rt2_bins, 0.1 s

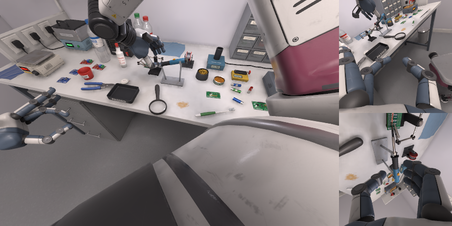R 633 -245 154, 12 -70 -70, 71 -43 55, 39, tips 0 -31 144, 23 26 146, 0 26 146, -23 26 146. L 522 156 114, 1 -96 -29, -93 9 -35, 25, tips 0 25 145, 23 -98 133, 0 -18 147, -23 -98 133. Camera 189 -37 421, 49 -29 -82, -51 -86 0

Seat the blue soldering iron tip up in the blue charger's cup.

0 128 128 128 128 128 128 176 128 128 128 128 128 128 128 128 128 128 128 128 128 128 128 128 128 128 216 128 128 130 128 127 127 128 121 130 128 127 127
